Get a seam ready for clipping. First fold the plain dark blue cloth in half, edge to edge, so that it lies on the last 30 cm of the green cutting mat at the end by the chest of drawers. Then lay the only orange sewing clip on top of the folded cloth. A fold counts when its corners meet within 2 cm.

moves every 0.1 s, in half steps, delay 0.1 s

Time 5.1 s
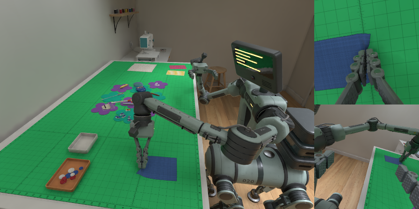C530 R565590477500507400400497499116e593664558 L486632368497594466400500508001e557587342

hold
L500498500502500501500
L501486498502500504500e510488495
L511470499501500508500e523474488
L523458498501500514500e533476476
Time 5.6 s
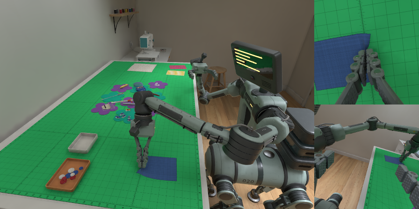C530 R565590477501507400400497499116e593664558 L487629368494594466400496508001e560584340

L531460497501500517500
L538468495502500520500
L542476496503500521500
L545482496503500521500
L548490496502500520500
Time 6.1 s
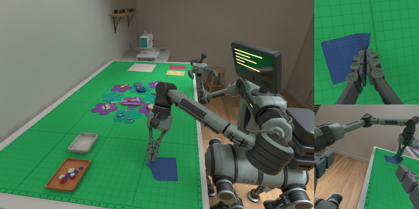C530 R565590477501507400400497499116e593664558 L498621367475591468403476508001e572585329

L548498496500498518500
L542502496501498514500
L534504497501500511500
L518504497
L504502498502500501500
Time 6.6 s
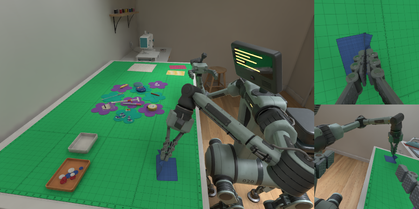C530 R565590477501507400400497499116e593664558 L508621366463587469407463508001e582591321

hold
L500500500
hold
hold
hold
L515508497499496507500
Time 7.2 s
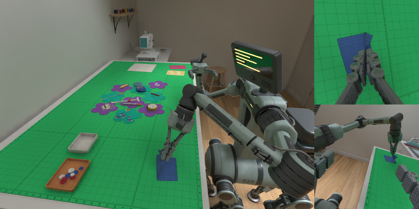C530 R565590477500507400400497499116e593664558 L508621366463588469407463508001e582591321

L529518493500494513500
L532528493501494514500
L528534495501492514500
L519534495501494511500
L513526498502496507520
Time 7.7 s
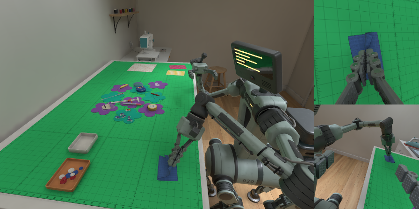C530 R565590477501507400400497499116e593664558 L515628365453582467413451502001e589598316

L506514500500498503500
hold
hold
hold
hold
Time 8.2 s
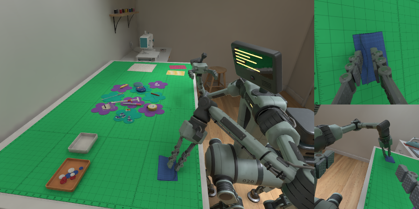C530 R565590477500507400400497499116e593664558 L516630365453581466413450501021e590599315

hold
hold
L504476511
L505454522498504499500e485468511
L500454531495516493500
